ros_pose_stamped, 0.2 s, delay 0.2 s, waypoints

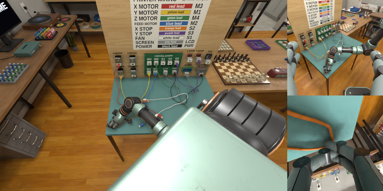R 497 -129 21, 28 62 -73, -68 67 30, 0, tips 0 1 138, 12 -9 140, -12 -7 141. L 430 128 554, 0 -96 -29, -100 0 0, 126, tips 0 75 145, 12 -74 147, -12 -74 147. Base. Camera 108 -51 746, 45 -43 -78, -68 -73 0
right_pose: {position: {x: 0.4966, y: -0.1287, z: 0.0208}, orientation: {x: -0.312, y: 0.877, z: 0.261, w: 0.255}}
right_gripper: {position: 0.0000}
right_thumb: {thumb_x: 0.0000, thumb_y: 0.0008, thumb_z: 0.1385}
right_index: {index_x: 0.0115, index_y: -0.0091, index_z: 0.1397}
right_middle: {middle_x: -0.0115, middle_y: -0.0066, middle_z: 0.1410}
left_pose: {position: {x: 0.4304, y: 0.1282, z: 0.5538}, orientation: {x: 0.568, y: -0.567, z: 0.421, w: 0.422}}
left_gripper: {position: 0.1261}
left_thumb: {thumb_x: 0.0000, thumb_y: 0.0751, thumb_z: 0.1455}
left_index: {index_x: 0.0115, index_y: -0.0741, index_z: 0.1465}
left_middle: {middle_x: -0.0115, middle_y: -0.0741, middle_z: 0.1465}
base: {forward: 0.0000, left: 0.0000, turn_left: 0.000}

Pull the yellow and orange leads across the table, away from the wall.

right_pose: {position: {x: 0.4922, y: -0.1040, z: 0.0208}, orientation: {x: -0.314, y: 0.877, z: 0.262, w: 0.253}}
right_thumb: {thumb_x: 0.0000, thumb_y: 0.0063, thumb_z: 0.1360}
right_index: {index_x: 0.0115, index_y: -0.0092, index_z: 0.1410}
right_middle: {middle_x: -0.0115, middle_y: -0.0086, middle_z: 0.1415}
left_pose: {position: {x: 0.4303, y: 0.1278, z: 0.5536}, orientation: {x: 0.569, y: -0.567, z: 0.420, w: 0.422}}
base: {forward: -0.0001, left: 0.0000, turn_left: 0.001}
